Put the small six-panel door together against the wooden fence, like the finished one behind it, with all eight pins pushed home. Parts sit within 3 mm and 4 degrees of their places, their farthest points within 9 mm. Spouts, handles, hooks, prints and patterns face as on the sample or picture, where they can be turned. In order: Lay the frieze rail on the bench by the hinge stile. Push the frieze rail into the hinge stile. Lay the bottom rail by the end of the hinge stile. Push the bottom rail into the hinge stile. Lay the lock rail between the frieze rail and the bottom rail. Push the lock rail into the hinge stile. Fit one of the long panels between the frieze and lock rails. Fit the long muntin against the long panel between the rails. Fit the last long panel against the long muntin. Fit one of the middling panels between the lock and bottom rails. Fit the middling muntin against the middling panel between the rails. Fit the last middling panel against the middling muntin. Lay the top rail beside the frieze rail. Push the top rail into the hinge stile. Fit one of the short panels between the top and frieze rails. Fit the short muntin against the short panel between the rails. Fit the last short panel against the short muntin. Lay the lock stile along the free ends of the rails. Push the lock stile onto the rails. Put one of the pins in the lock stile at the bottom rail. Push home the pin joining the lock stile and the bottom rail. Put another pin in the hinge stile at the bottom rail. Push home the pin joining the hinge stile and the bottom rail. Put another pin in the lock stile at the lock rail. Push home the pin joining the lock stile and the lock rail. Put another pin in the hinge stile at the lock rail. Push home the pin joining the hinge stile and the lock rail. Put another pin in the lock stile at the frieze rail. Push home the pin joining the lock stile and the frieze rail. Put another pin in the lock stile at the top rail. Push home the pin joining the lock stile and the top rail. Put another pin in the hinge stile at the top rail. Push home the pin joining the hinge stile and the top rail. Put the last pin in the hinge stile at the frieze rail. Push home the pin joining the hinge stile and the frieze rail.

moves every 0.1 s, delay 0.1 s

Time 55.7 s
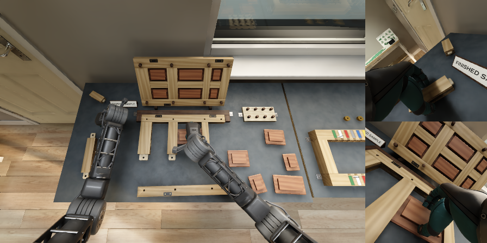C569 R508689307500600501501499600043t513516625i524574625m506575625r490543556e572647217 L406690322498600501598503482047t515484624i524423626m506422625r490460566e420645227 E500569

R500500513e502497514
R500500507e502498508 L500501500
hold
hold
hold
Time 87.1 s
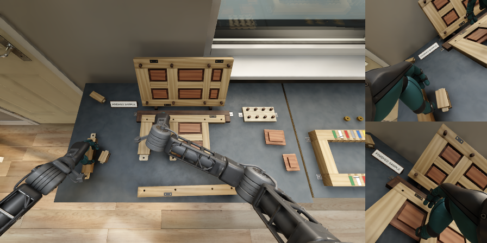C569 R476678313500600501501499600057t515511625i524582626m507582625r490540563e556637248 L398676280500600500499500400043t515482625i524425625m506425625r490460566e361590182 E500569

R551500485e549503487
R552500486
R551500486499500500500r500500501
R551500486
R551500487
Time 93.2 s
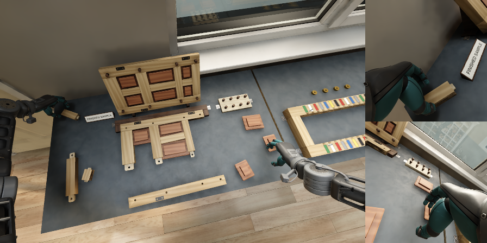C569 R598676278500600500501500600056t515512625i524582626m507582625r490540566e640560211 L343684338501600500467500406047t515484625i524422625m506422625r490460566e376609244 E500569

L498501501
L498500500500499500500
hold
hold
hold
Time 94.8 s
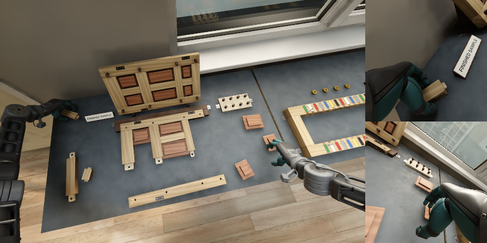C569 R598676278500600500501500600056t515512625i524582626m507582625r490540566e640560211 L347691337501600502466502406047t515484625i524422625m506422625r490460566e376613241 E500569

hold
hold
hold
Lt500494500i500505500m500505500
hold
Lt500494500i500505500m500505500
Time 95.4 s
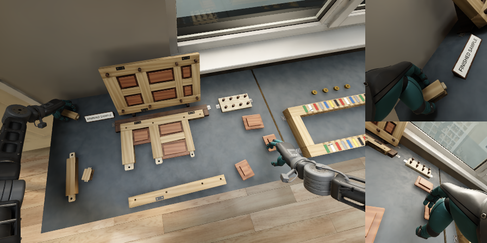C569 R598676278500600500501500600056t515512625i524582626m507582625r490540566e640560211 L347691337501600502467503406042t515481625i524425625m506424625r490460566e377613241 E500569

Lt500494500i500505500m500505500
Lt500495500i500505500m500505500
Lt500494500i500505500m501505500
Lt500496499i500501500m500501499
Lt501490497i499503499m500503498r500500498
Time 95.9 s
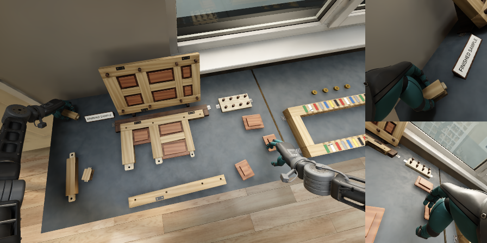C569 R598676278500600500501500600056t515512625i524582626m507582625r490540566e640560211 L347691337501600502467503406031t515476625i524430626m506430626r490460566e377613241 E500569

Lt501485496i499505499m500506498r500500497
Lt501485496i499507498m500507498r500500497
Li499508498m500508497r500500497
Lr500500497
L500494500m499508498r500500497
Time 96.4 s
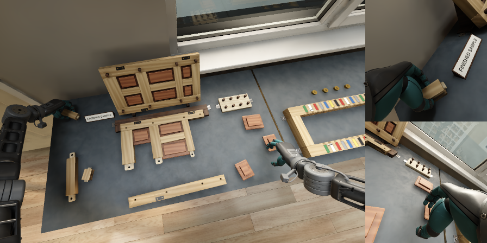C569 R598676278500600500501500600056t515512625i524582626m507582625r490540566e640560211 L347691337501600502467502406029t515474624i524430625m506430625r490459562e377613241 E500569

L500482500r500500497
L502472496500499500500
L508466489500498500500m500507498r500499497
L518473479500497500500
L529486469500495500500e474478450
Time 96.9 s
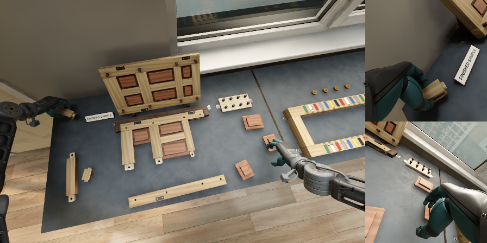C569 R598676278500600500501500600056t515512625i524582626m507582625r490540566e640560211 L350678334500600502469502405029t515475624i523430625m506430625r490459557e371610232 E500569

L536497462500494499500r500499499
L537500461500494499500
L533500465500494499500e482460472
L528500472500495499500e485457487
L523500476500496499500e489461495
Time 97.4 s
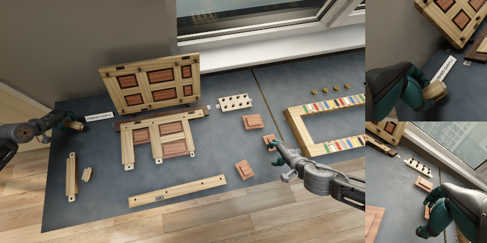C569 R598676278500600500501500600056t515512625i524582626m507582625r490540566e640560211 L366676315500600503479502402029t515474624i523430625m506430625r490458556e358594210 E500569

L522501478500497499500e494476492
L527502474499496499500e502505474
L530501468499495499500e510527457
L531500463500493499500e519537447
L532499462500493500500e525537447
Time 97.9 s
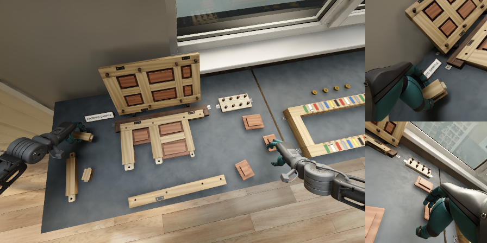C569 R598676278500600500501500600056t515512625i524582626m507582625r490540566e640560211 L380676300500600502487502401029t515474624i523430625m506430625r490458556e357589198 E500569

L532498464500493500500e527530453
L530499467500494500500e525521460
L525499472500495500500
L519500479500497500500
L512500488500498500500
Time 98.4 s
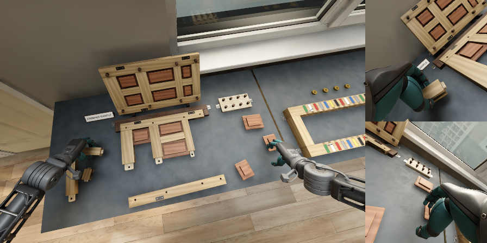C569 R598676278500600500501500600056t515512625i524582626m507582625r490540566e640560211 L395676282500600503498503400029t515475624i523430625m506430625r490458556e370603174 E500569

L505500495
hold
hold
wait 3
L501501500
hold
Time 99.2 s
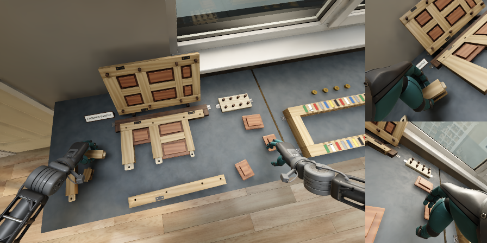C569 R598676278500600500501500600056t515512625i524582626m507582625r490540566e640560211 L398676280500600503500503400029t515474624i523430625m506430625r490458556e373605171 E500569

hold
hold
B500500501
B500500511
B500500528
B500500545
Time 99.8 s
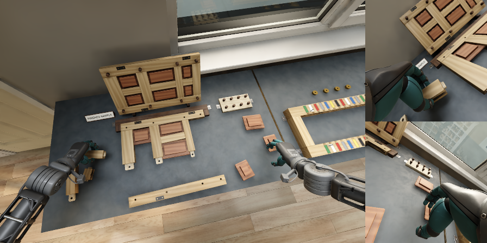C569 R598676278500600500501500600056t515512625i524582626m507582625r490540566e640560211 L398676280500600503499503400029t515474624i523430625m506430625r490458556e373605171 E500569

B500500554
B500500553
B500501543
B500501525
hold
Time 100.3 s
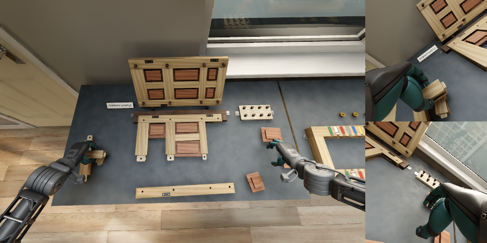C569 R598676278500600500501500600056t515512625i524582626m507582625r490540566e640560211 L398676280500600503499503400029t515474624i523430625m506430625r490458556e373605171 E500569

hold
hold
hold
hold
hold
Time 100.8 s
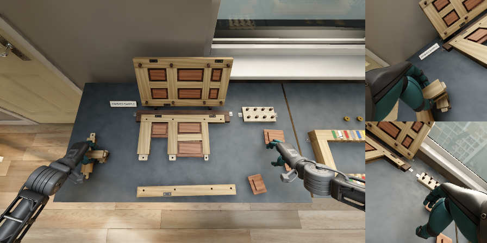C569 R598676278500600500501500600056t515512625i524582626m507582625r490540566e640560211 L398676280500600503499503400029t515474624i523430625m506430625r490458556e373605171 E500569

hold
L511500499
L524500497
L536501495
L543502493
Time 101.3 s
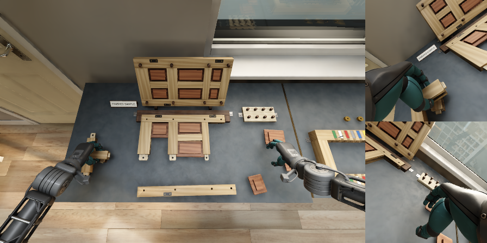C569 R598676278500600500501500600056t515512625i524582626m507582625r490540566e640560211 L404676279500600502499502400029t515474624i523430625m506430625r490458556e375608170 E500569

L548502493
L550501493
L551501493
L550502493
L550502493
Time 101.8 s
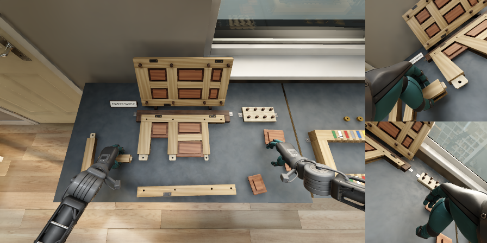C569 R598676278500600500501500600056t515512625i524582626m507582625r490540566e640560211 L431678275500600502499502400029t515474624i523430625m506430625r490458556e389621168 E500569

L551502493
L551502492e535519500
L550503492500500499500e535517500
L549504493e536514500
L545508494e534512501
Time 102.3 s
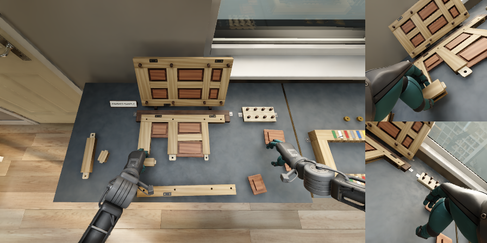C569 R598676278500600500501500600056t515512625i524582626m507582625r490540566e640560211 L458679271500600502499502400029t515474624i523430625m506430625r490458556e408632168 E500569

L531518496e522507501
L514527498e509503501
L503526499e502500501
L500519500e500500501
L500510500
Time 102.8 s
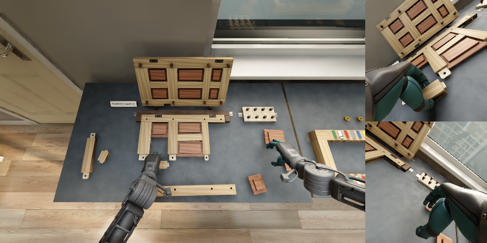C569 R598676278500600500501500600056t515512625i524582626m507582625r490540566e640560211 L469690269500600502499502400029t515474624i523430625m506430625r490458556e418636168 E500569

hold
hold
L498501505500499500500
L498500511
L498500515
L499501516
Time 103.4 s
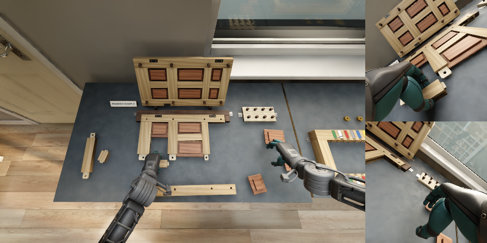C569 R598676278500600500501500600056t515512625i524582626m507582625r490540566e640560211 L469691271500600502500502400029t515475624i523430625m506430625r490458556e418637170 E500569

L499500517
L500500518
L500500520
L500500523
L500500525
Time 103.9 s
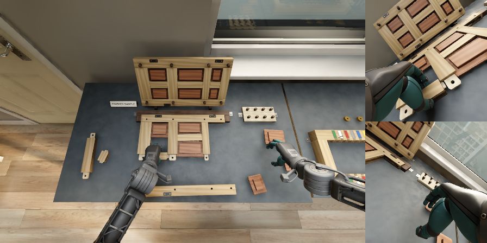C569 R598676278500600500501500600056t515512625i524582626m507582625r490540566e640560211 L469691281500600502500502400030t515475624i523431625m506431625r490458556e420641177 E500569

L499499527i500504499r500499500e501508525
L499499528e494507529
L499499528e490506531
L498499526e494505528
L498499524e499504522
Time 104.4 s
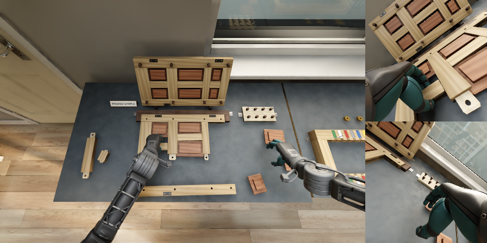C569 R598676278500600500501500600056t515512625i524582626m507582625r490540566e640560211 L469691293501600502500502400030t515477624i524432625m506433625r490457556e420645191 E500569

L499499519
L499499515
L499499509
L499499505
Lt500483496m500502499
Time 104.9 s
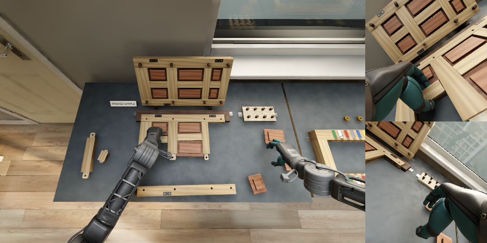C569 R598676278500600500501500600056t515512625i524582626m507582625r490540566e640560211 L469691300501600502500502400029t515477625i524433625m506434625r490457556e420646198 E500569

hold
R501500503 L499499504501500501500t500487497i500502499
R507501509 L500500502t500496500i500501500m500501500
R514503517500501500500 L500500500t500501500i500499500m500499500
R520505526500502500500 L500500499t500503500i500497500m500497500
R525507530500502500500 L500499499t500504500i500494501m500495500
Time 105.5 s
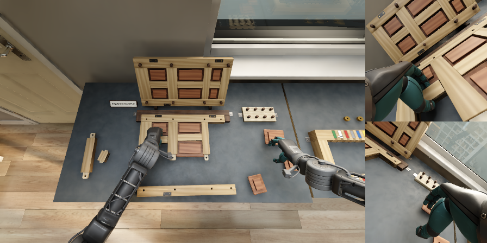C569 R602677283500600499502501600056t515512625i524582626m507582625r490540566e640561211 L469691300500600503500503400032t516479625i524432624m506433625r490457556e420646198 E500569

R529507533500502500500 L499489499499501500500i500492500m500492500r500502504
R530507534500502500500 L496479499498502500500i500492501r500501505
R527508532501502500500 L485478498498507500500t500500499i500497500m500497500r500501505
R522510527501502500500 L473485495498514500500r500501505
R514512518 L466493493499518500500i500501500r500501504
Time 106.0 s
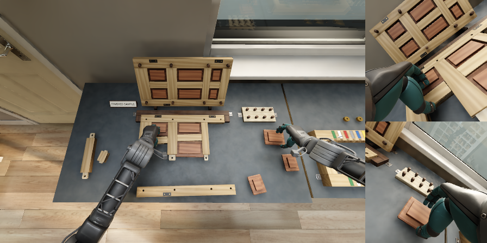C569 R617681300500600500506500600056t515512625i524582626m507582625r490540566e640572211 L465683299500600501492501400043t516482624i524424625m506425625r490458561e416646198 E500569

R508512511 L464498493500519500500r500501504
R504508505 L465500494500519500500
L465500494499519500500
L465501493499519500500
L464501493499519500500
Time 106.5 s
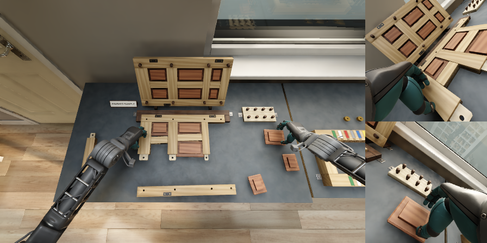C569 R620685304500600500506500600056t515512625i524582626m507582625r490540566e639581211 L445682296500600500458500409043t516482624i524424625m506425625r490460566e389634198 E500569

L465501493500518500500
L465501493500518500500
L465501493499519499500
L465500494499519499500
L464500494499519500500
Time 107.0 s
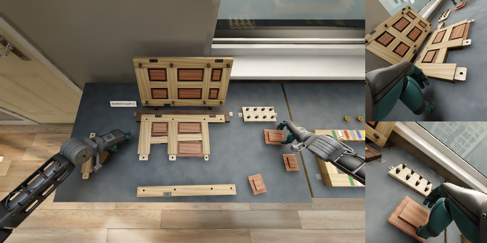C569 R620685304500600500506500600056t515512625i524582626m507582625r490540566e639581211 L426682293500600500430500429043t516482624i524424625m506425625r490460566e367611202 E500569

L465501493499519500500e486472506
L465501493499519500500e492482502
L465500493500519500500e496490501
L465500494500519500500e498495501
L465500494500519500500
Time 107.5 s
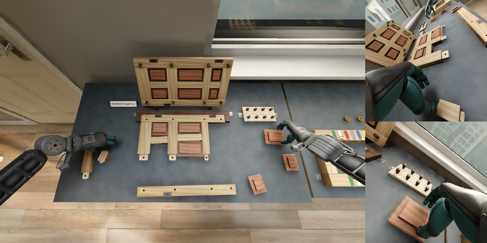C569 R620685304500600500506500600056t515512625i524582626m507582625r490540566e639581211 L407682290500600500410500457043t516482624i524424625m506425625r490460566e359597205 E500569

L465499494500519500500
L465500494500519500500
L468502494499517500500
L472504495499515500500
L479508496500512501500
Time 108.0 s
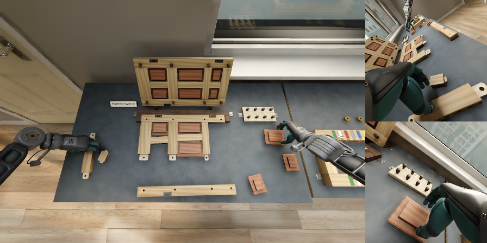C569 R620685304500600500506500600056t515512625i524582626m507582625r490540566e639581211 L389683287501600500401501489043t516482624i524424625m506425625r490460566e359597207 E500569

L486510498500508501500
L494508498
hold
hold
hold
R492503499501500500500
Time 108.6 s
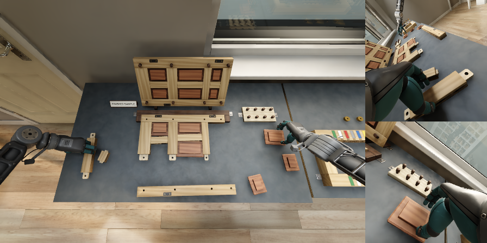C569 R620685304500600500506500600056t515512625i524582626m507582625r490540566e639581211 L384686286500600500400500499043t516482624i524424625m506425625r490460566e361600209 E500569

R485507498
R486512497501500500500
R493512499
R499508500
hold
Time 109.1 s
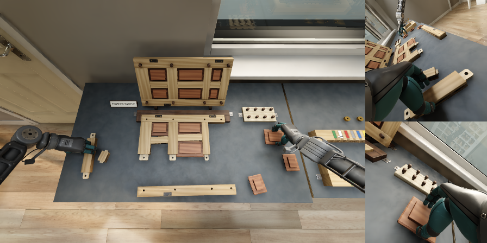C569 R615689303500600502506498600056t515511625i524582626m506582625r490540566e638586210 L383686286500600500400500498043t516482624i524424625m506425625r490460566e361600209 E500569

L499500500
R500504498m500502501
hold
Rt500505500i500496500m500496501
R500503498
Ri500495500m500495500
